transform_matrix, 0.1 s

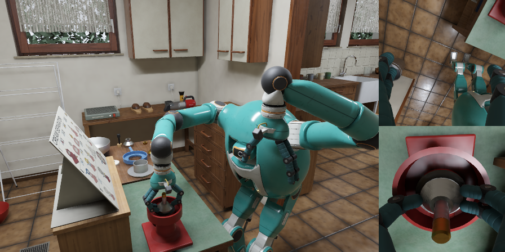R 598 42 125, 0 1 -100, 97 -26 0, 47, tips 0 -33 131, 12 30 131, -12 31 131. L 440 337 356, 0 -1 -100, 9 -100 1, 126, tips 0 75 145, 12 -74 147, -12 -74 147. Base. Camera 983 697 685, -58 -75 -32, -79 61 -1
right matrix: 0.256 0.967 0.002 0.598 0.967 -0.256 0.006 0.042 0.006 0.000 -1.000 0.125; gripper: 0.047; thumb: 0.000 -0.033 0.131; index: 0.012 0.030 0.131; middle: -0.012 0.031 0.131
left matrix: 0.996 0.086 -0.002 0.440 0.086 -0.996 -0.008 0.337 -0.002 0.008 -1.000 0.356; gripper: 0.126; thumb: 0.000 0.075 0.145; index: 0.012 -0.074 0.147; middle: -0.012 -0.074 0.147
base: 0.000 0.000 0.000

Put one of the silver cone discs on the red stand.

right matrix: 0.257 0.966 0.002 0.598 0.966 -0.257 0.006 0.042 0.006 0.000 -1.000 0.126; gripper: 0.045; thumb: 0.000 -0.033 0.132
